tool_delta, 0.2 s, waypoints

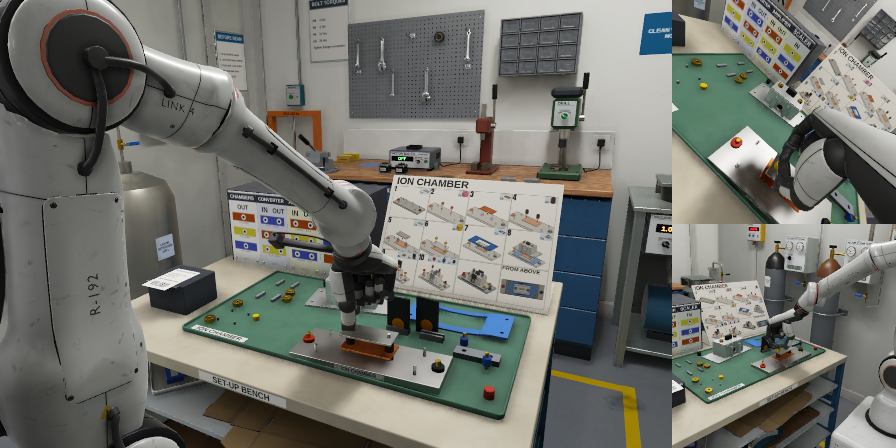R 21 422 801, 1 100 1, 27 -2 96, 0, tips 24 57 154, 28 72 155, 9 64 89, -14 61 80, -31 59 72. Base. Camera 491, -1 27 96, 100 3 0

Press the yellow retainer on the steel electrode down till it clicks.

R513507489501500501500t501507497i500495497m500500502r500500501l501500500 B500500500
